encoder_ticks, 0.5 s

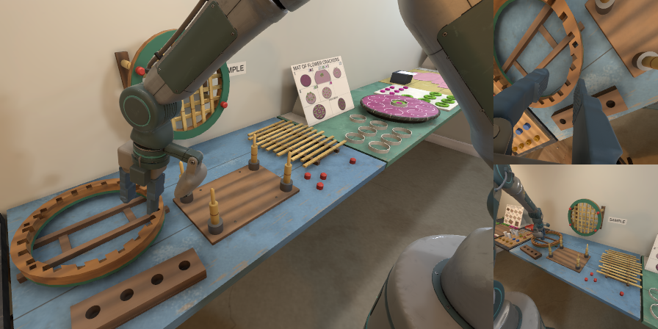R joints -39 37 93 1 36 -93, 537 409 131, 18 16 -97, -73 -64 -24, 45. Torso joints 160. Base. Camera 60 455 516, 71 -45 -54, -53 -85 0
1608,2470,3108,2060,2453,985,45,160,0,0,2048

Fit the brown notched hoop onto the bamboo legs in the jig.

1606,2487,3114,2060,2430,988,45,160,0,0,2048
